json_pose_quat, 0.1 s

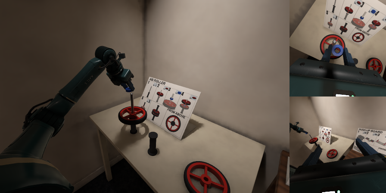R 273 -303 474, 85 47 -22, 49 -87 2, 110. L 566 444 316, 59 0 -81, 1 -100 0, 34. Base. Head 33 25. Camera 107 50 546, 76 49 -42, 54 -84 0
{"right": {"position": [0.273, -0.303, 0.474], "rotation": [0.149, -0.753, -0.205, -0.607], "gripper": 0.110}, "left": {"position": [0.566, 0.444, 0.316], "rotation": [0.001, 0.951, 0.004, 0.309], "gripper": 0.034}, "base": [0.000, 0.000, 0.000], "head": [0.576, 0.437]}

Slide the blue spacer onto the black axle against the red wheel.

{"left": {"position": [0.566, 0.444, 0.310], "rotation": [0.000, 0.952, 0.004, 0.307], "gripper": 0.000}}
